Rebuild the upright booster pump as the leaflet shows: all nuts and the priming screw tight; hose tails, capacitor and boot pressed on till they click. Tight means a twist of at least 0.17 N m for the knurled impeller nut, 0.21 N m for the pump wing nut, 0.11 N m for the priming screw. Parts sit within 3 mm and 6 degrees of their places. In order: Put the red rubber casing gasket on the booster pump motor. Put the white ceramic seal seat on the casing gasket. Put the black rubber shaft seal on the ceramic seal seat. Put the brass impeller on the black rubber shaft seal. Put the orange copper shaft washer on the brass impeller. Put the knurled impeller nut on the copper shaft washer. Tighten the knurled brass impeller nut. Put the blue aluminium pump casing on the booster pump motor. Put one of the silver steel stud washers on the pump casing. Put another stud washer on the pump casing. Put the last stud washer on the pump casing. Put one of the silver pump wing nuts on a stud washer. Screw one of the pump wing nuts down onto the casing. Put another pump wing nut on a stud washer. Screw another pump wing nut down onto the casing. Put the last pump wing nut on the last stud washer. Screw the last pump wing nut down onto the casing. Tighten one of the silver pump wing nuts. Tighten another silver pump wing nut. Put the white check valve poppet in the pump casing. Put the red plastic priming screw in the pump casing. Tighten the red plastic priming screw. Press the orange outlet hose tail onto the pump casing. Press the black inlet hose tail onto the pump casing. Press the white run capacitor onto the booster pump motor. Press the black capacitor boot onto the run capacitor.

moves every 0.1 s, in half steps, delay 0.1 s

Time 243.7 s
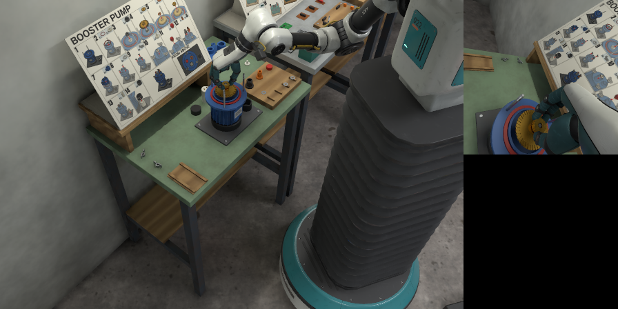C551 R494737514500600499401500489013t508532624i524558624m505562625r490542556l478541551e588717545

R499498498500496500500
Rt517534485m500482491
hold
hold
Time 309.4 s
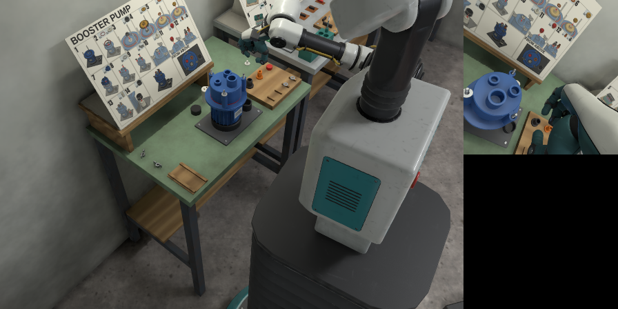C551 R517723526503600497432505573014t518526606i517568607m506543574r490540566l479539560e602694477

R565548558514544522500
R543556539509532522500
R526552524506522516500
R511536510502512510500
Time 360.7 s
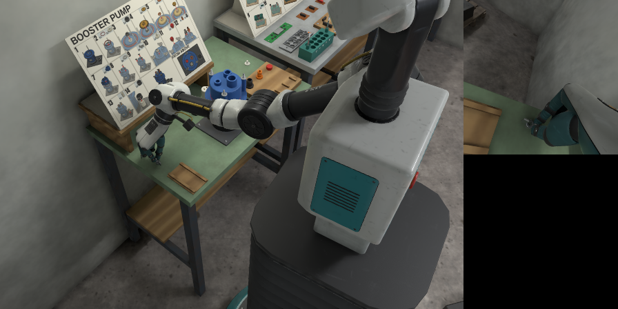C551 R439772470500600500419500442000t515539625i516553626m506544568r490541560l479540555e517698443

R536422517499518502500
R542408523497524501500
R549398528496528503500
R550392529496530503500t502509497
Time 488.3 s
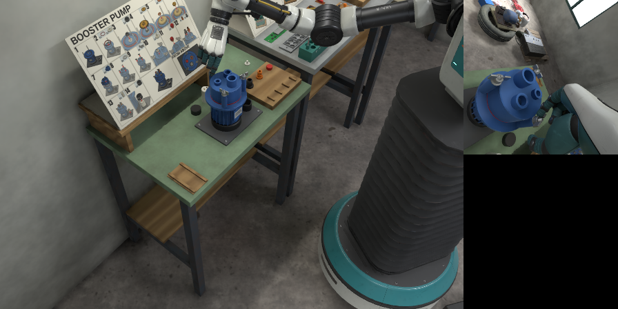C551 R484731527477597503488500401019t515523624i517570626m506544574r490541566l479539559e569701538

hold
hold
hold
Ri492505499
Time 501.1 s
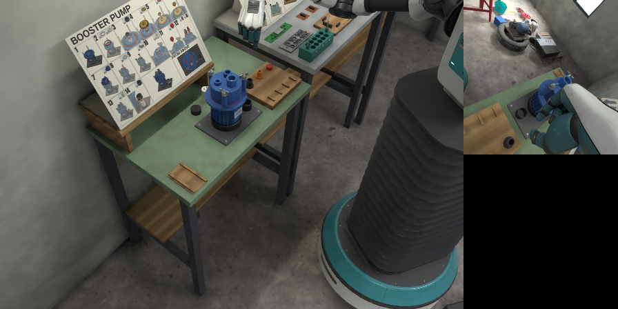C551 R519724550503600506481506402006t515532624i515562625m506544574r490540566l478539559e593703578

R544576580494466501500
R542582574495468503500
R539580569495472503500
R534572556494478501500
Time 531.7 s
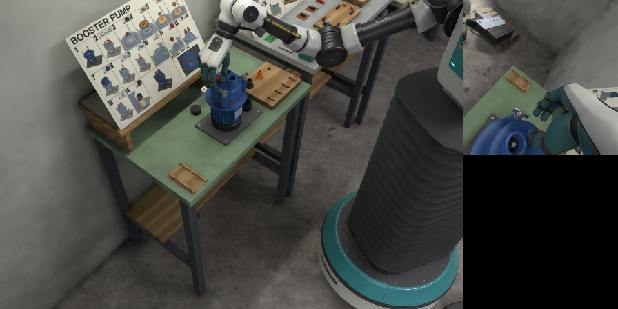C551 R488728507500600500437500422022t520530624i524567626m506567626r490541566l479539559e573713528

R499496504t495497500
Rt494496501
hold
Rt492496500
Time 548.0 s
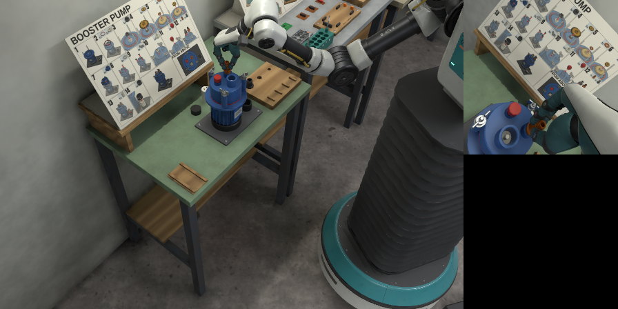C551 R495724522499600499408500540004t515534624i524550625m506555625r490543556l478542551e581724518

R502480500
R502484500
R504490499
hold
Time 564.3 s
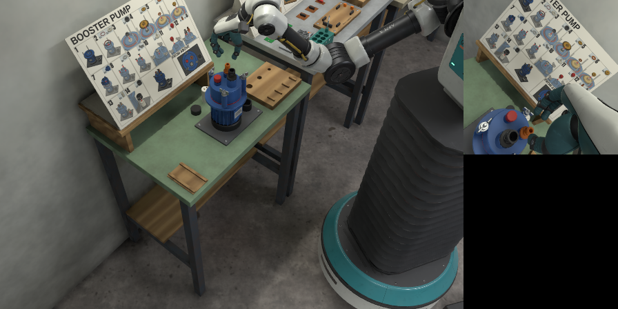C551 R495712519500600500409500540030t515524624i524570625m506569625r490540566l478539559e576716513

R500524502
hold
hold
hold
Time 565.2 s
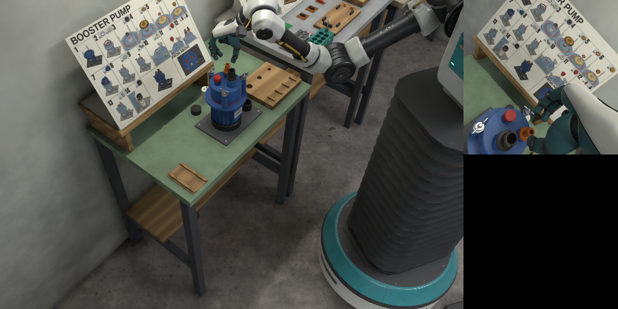C551 R494716521500600500409500541037t515518626i523578627m505562621r490540566l478539559e577719515

Rt501474497i494522496m501488464
Ri495512496m501497478
Rm500499491
Ri499502499m500500494
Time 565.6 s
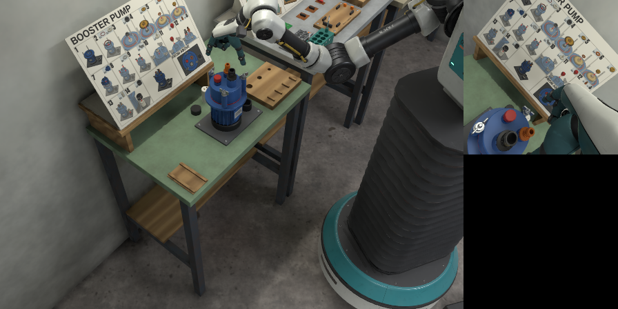C551 R494716521500600500409500541070t515489623i516604624m506543579r490540566l478539559e577719515

hold
R499494506t500515502i500484502
R491490525500498498500t500517502i500482502
R483488551495498495500t500515501i500485501
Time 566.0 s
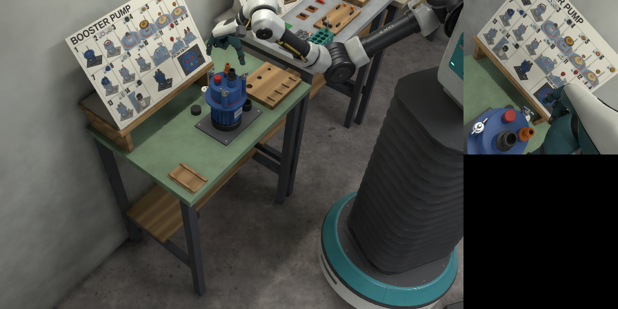C551 R494716521500600500409500540059t515496624i515596625m506544575r490540566l478539559e577718516

R477490577488500491500t500510500i500489500
R481496593482506492500t500510500i500489500
R492506588475516500500i500494500
R504514567474524512500t500509499i500493499m500500499r500500499l501500499
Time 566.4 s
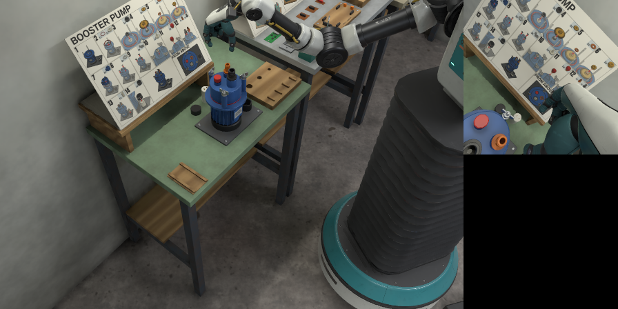C551 R490715536505600492409508541036t515511625i515580626m506544575r490540566l478539559e574713528

R511518547476528520500t500499500i500498500m500500499r500501500l501500500
R514516534479530524500t500502500i500497500m501500500
R515516527479530524500t500504500i500495500m500500501
R515516521479528525500t501521496i502480496m500500498r500500498l500500498
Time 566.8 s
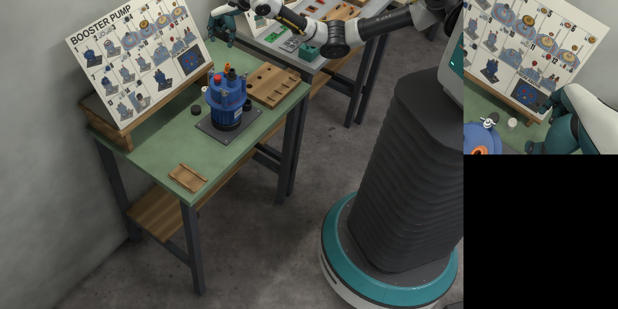C551 R490719545490597477418505557030t515515625i515576625m506544574r490541566l479539559e580718543

R515516519479528525500t500502500i500498500m499500500r500499500l500499500
R516516517480528527500i499507501r500500501l500500501
R516516515482528527500m500500501r500500501l500500501
R517516512482526527500
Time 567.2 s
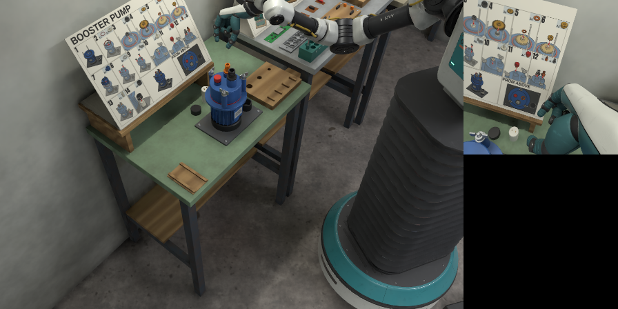C551 R492723548469589468429500571023t515520624i515573625m506544574r490540566l479539560e591724556

R517516510482526527500
R515516511480526527500
R514518509480526527500
R515516511480526527500
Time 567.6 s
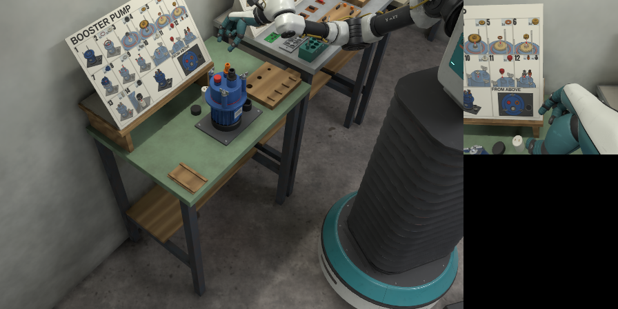C551 R494726550448578465443499582027t515518625i515575626m506544574r490540566l479539560e602728564

R516518508482528527500
R517518510482528529500
R516520508480526529500
R514520509480526529500
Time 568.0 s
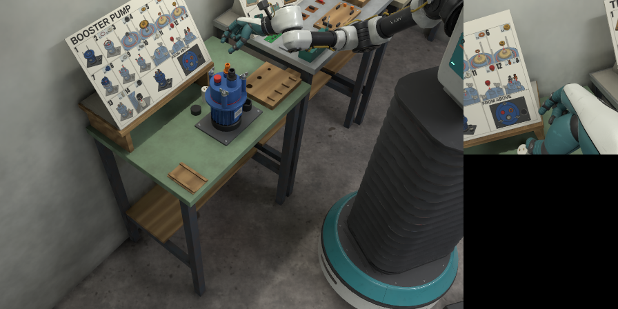C551 R496729553428562468459500591027t515518625i515575626m506544574r490540566l479539560e611732566

R514522509480526529500
R520532516483522525500
R533558527490514517500
R540576519
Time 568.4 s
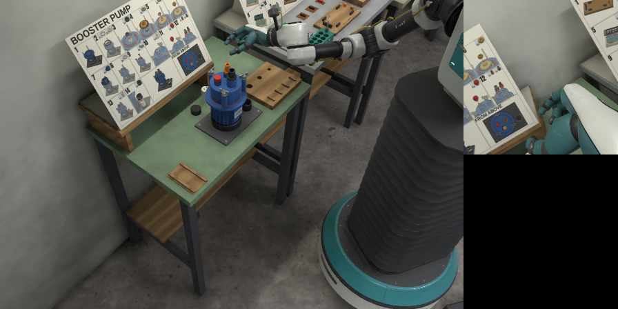C551 R499734556415545473473505596027t515518625i515575626m506544574r490540566l479539560e619736565

R528574481
R500562440
R460560425
R429560437
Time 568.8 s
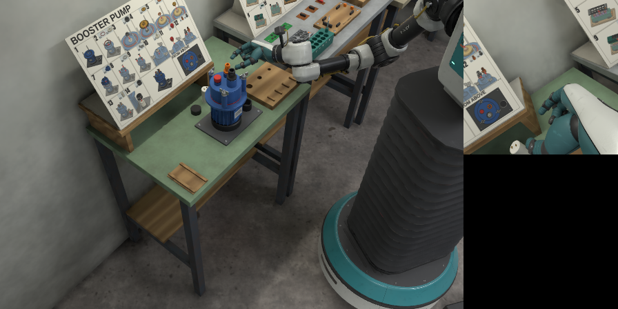C551 R502748552413543474474506596027t515518625i515576626m506544574r490540566l479539560e626742560

R419556453
R429548470
R446536482
R467522489
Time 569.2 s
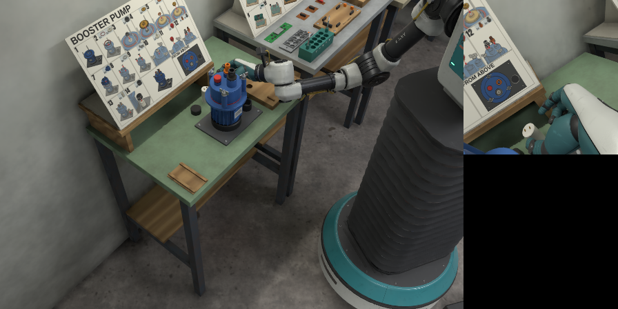C551 R487759543413543474474505596027t515518625i515576626m506544574r490540566l479539560e615745541

R485508495
R497498497
hold
hold
hold
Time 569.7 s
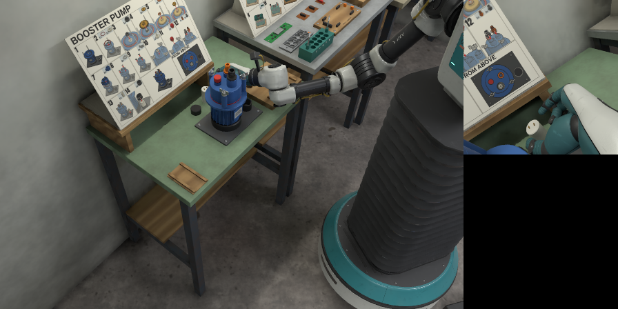C551 R484762542413543474474506596027t515518625i515576626m506544574r490540566l479539560e611745537

hold
R502496501
hold
hold
R502496500
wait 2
R491506498
R481516496
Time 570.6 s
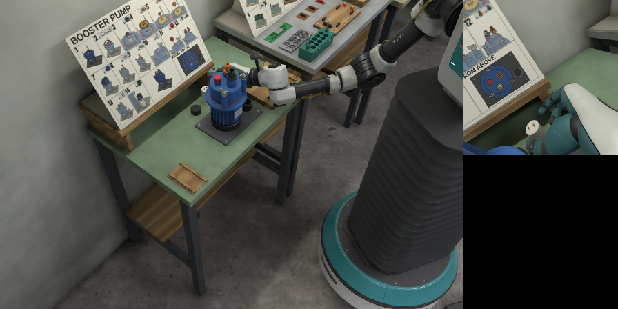C551 R484762542413543474474506596027t515518625i515576626m506544574r490540566l479539560e611744538

R472524496
R472522496
R479518497
R489510496
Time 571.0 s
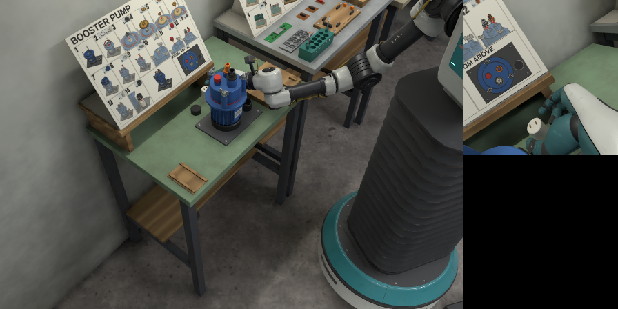C551 R479766542413543474474505596027t515518625i515576626m506544574r490540566l479539560e606743535

R496502499
hold
R502496500
hold
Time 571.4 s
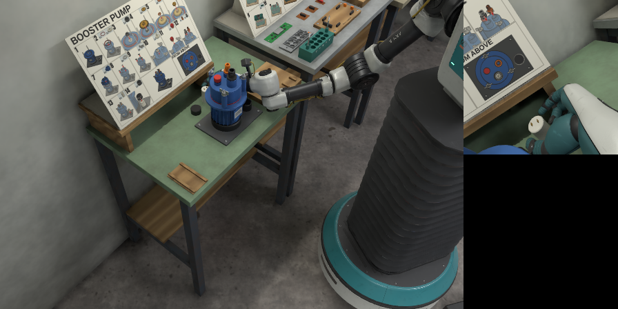C551 R477768542413543474474506596027t515518625i515576626m506544574r490540566l479539560e604742534

hold
Rt500507500i500495500
hold
Rt500507500i500494500
Rt500505500i500494500
Rt500505500i500494500
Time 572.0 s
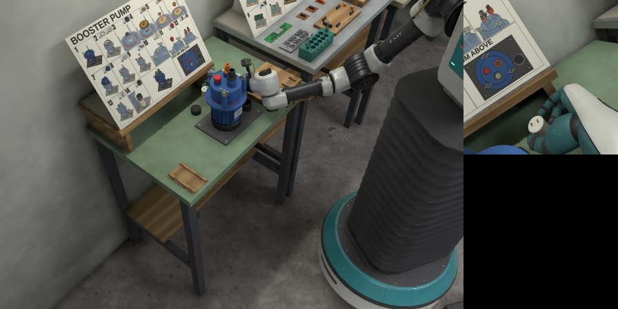C551 R477768542413543474474506596018t516524625i515571626m506544574r490540566l479539560e604742534

Rt499502500i500494500
Rt500505499i501495499
Rt500510497i501491497m500500498r500500497l500500498
Rt501515496i501488496m500500497l501500497
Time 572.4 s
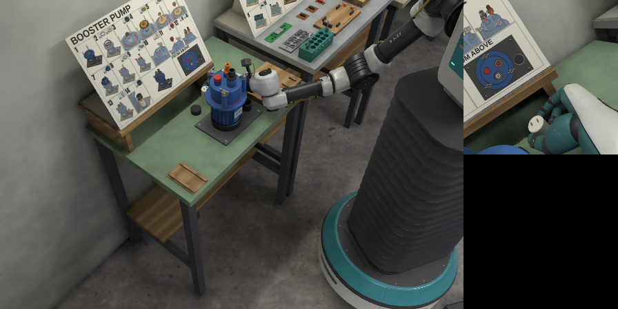C551 R477768542413543474474506596015t515526625i515567626m506544574r490540566l479539560e604742534

Ri501488496m500500497r500500497
Ri502487496m500500497r500500497l501501497
R502494500i502487497m500500497r500500497
R504480501m500500497r500500497l500500498
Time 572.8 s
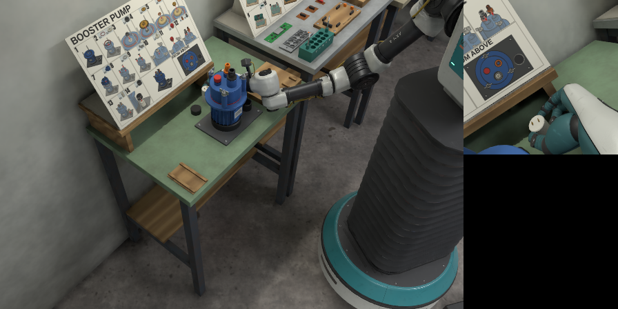C551 R477768542413543474474505596013t515527624i515567625m506544570r490540562l479539556e604742534

R510462506m500500497r500500497l500500498
R527448520500498500500
R549442534500496500500m500500497r500501498l500501498
R570438543500494500500
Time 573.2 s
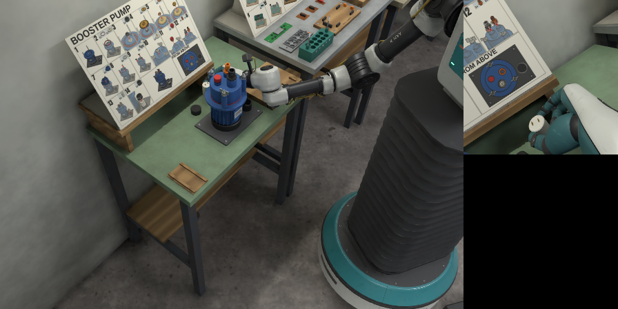C551 R479763543413543474474506596013t515528624i515567625m506544567r490540559l479540553e606742536

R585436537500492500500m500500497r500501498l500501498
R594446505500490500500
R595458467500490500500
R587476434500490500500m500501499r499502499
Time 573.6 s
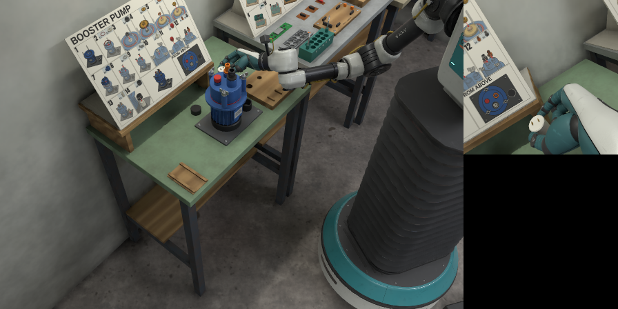C551 R494752549415543469469506595013t515528624i515567625m506544563r490541557l478541551e620743552

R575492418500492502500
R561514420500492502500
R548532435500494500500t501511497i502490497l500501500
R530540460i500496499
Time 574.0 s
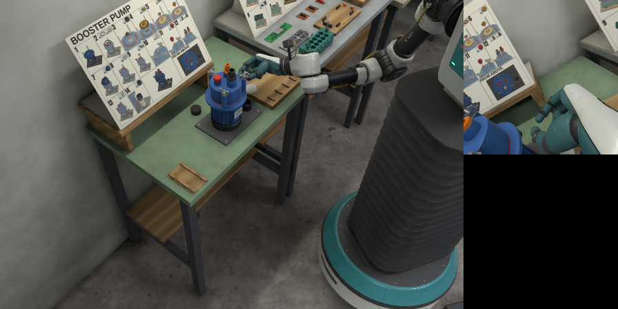C551 R509750536417543465464505593000t516538622i517556623m506545562r490543556l478541551e633748548

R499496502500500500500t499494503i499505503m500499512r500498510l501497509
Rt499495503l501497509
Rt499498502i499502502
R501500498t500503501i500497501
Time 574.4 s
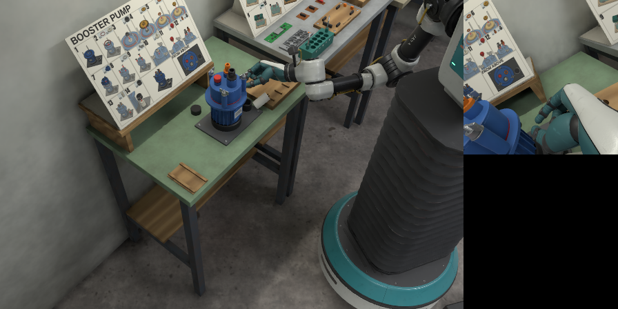C551 R510752533417542464463505593000t516536624i516558625m507543572r490541564l479539558e635749546

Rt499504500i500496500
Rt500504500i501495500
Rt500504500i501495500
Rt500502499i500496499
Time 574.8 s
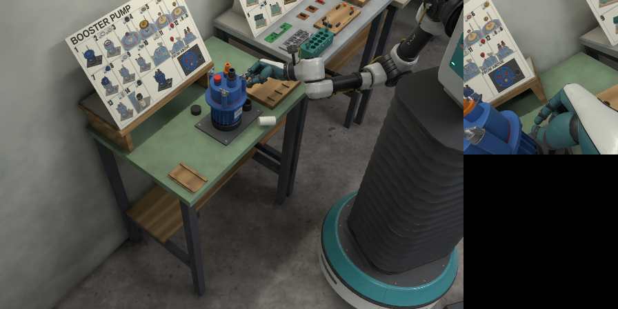C551 R510752533417543464463506593000t515539624i516555626m506544574r490541566l479539560e635749545

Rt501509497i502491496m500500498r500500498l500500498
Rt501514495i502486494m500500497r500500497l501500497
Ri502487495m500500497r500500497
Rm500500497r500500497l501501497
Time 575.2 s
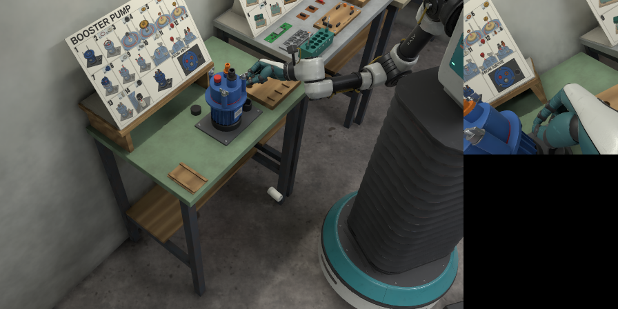C551 R510752533417543464463506593000t515542624i517552625m506544572r490541564l479539558e635749546

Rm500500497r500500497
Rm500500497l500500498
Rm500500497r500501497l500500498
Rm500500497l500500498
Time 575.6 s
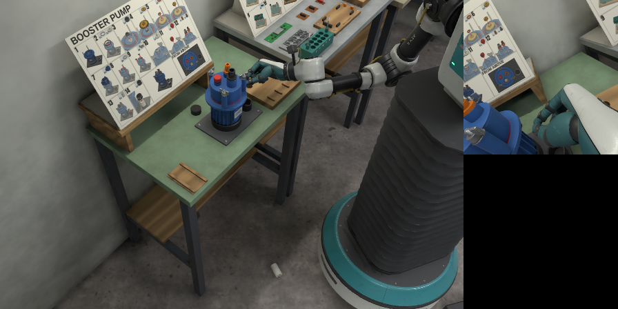C551 R510752533417543464463506593000t514542624i517552625m506544569r490541561l479540555e635749546

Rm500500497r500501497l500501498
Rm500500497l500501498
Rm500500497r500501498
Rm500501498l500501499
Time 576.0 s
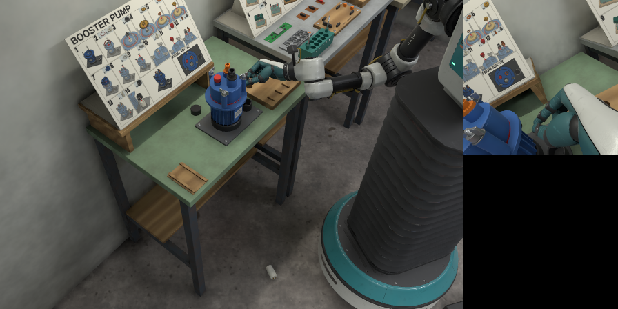C551 R510752533417543464463506593000t514542624i517552625m506544565r490542558l478540553e635749546

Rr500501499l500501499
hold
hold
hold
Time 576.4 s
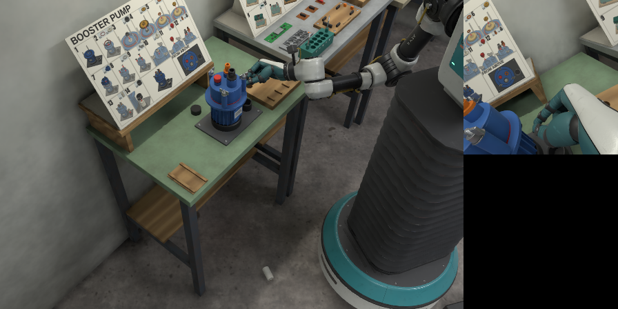C551 R510752533417543464463506593000t514542624i517552625m507545563r490543556l478542551e635749546

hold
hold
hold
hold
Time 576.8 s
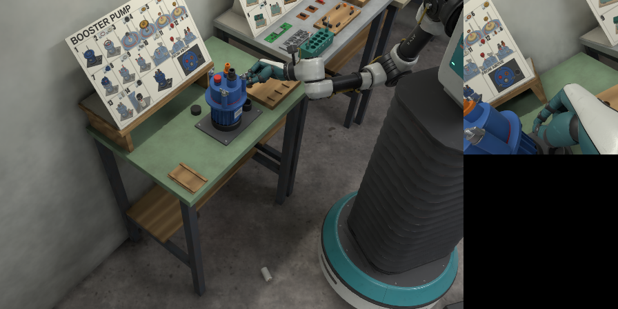C551 R510752533417543464463506593000t514542624i517552625m507545563r490543556l478542551e635749546

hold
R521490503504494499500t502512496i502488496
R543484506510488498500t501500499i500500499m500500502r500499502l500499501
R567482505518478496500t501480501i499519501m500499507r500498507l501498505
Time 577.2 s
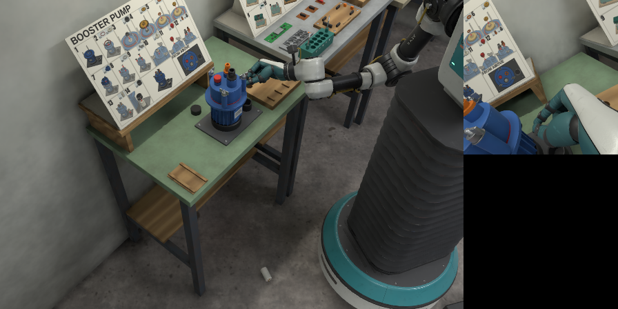C551 R511752533418543463462505592000t514542624i517552626m507545563r490543556l478542551e636749546

R582484497521472495500t500468501i498533500m500499510r500498505l500499505
R585490486523468494500t500471500i499529500r500499503l500499504
R583494478525468494500m500500505r500500502
R576500472525468494500r500500502l500500502
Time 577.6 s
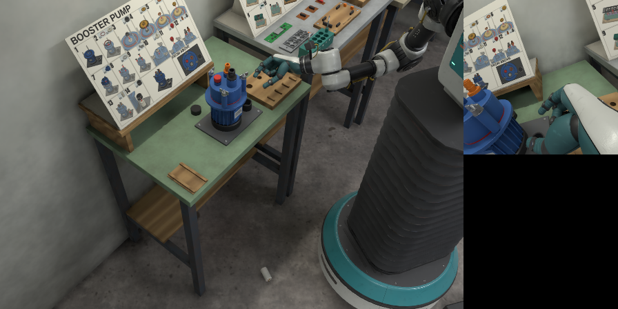C551 R526750533426551457447495585032t515515625i515580626m507544572r490540562l478540556e648744560

R571502469527466494500r500500502l501500502
R565510470525466494500r500500502
R561514471525466494500r500500502l501500501
R557522472525468494500r500500502l500500501
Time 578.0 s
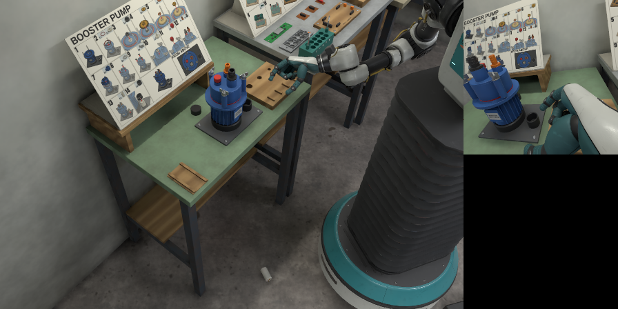C551 R540751528438562452430484570040t515509624i515584625m507544574r490540564l479540558e658737568

R553528473525466494500
R550536476525466492500l500499501
R544542479525466492500
R539546483525468494500
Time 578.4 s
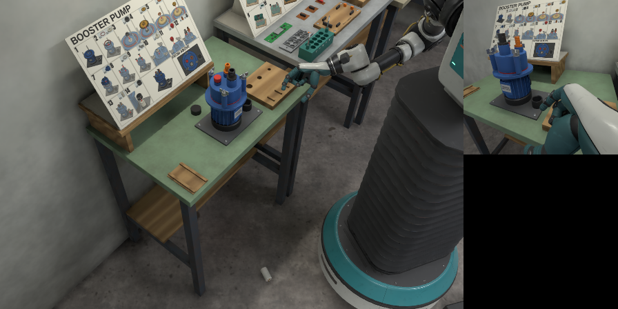C551 R551757524452572451416478549040t515509624i515585625m507544574r490540566l478539559e666733572

R533550484525468494500
R530554487527466494500
R526556488527466492500
R524558490525466492500
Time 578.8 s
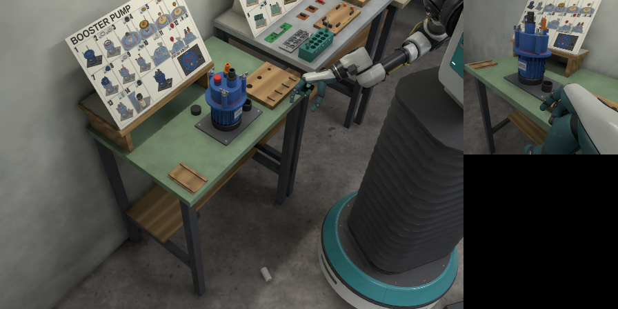C551 R559767521465582455407475526040t515509624i515585625m507544574r490540566l479539560e671732571

R522558491525468494500
R522560491525466494500
R520562489527466494500
R522564489527466494500
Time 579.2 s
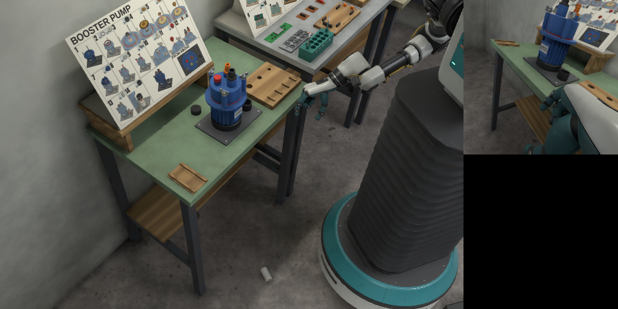C551 R564779520478590463403477501040t515509624i515585625m507544574r490540566l479539560e672733568

R522566491527468494500
R524566490525468494500
R527570492525466492500
R526572490525466492500
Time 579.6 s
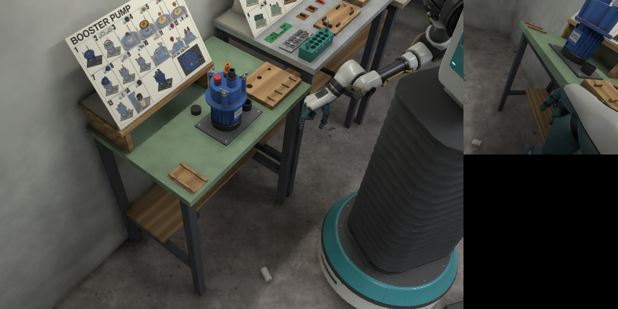C551 R569792519489596476404483477040t515509624i515585625m507544574r490540566l479539560e672737562

R528576489527466492500
R528578489525468494500
R530576489523470494500
R525562492518478496500
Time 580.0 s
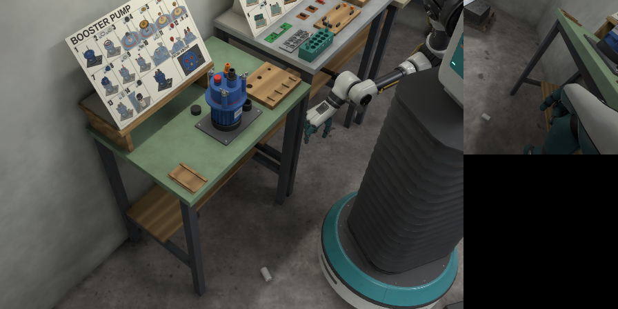C551 R575807518497600491411493454040t515509624i515585625m507544574r490540566l479539560e671742554

R517544494512486497500
R510524498508492498500
hold
hold
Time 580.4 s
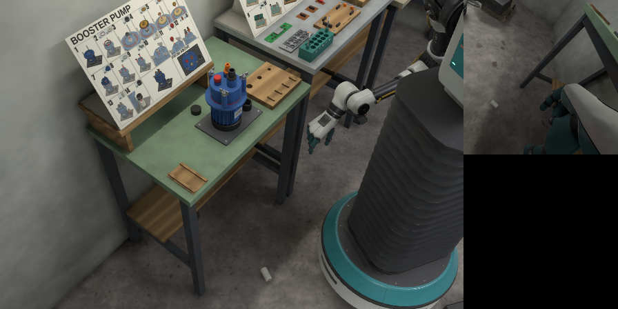C551 R578817517500600500417499444040t515509624i515585625m507544574r490540566l479539560e671744548

R500498498
hold
hold
hold
R497500497
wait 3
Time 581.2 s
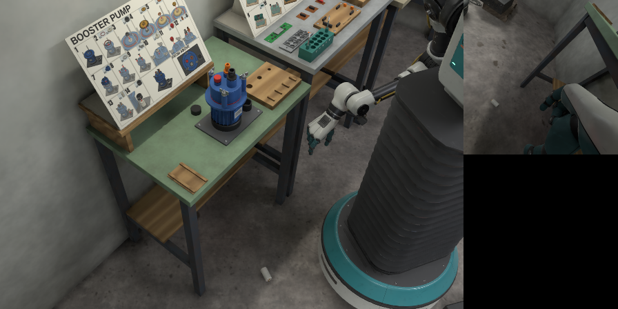C551 R578817517500600500417500444040t515509624i515585625m507544574r490540566l479539560e671745547

hold
B504503499
B512507496
R497498497 B521512493
B529517491
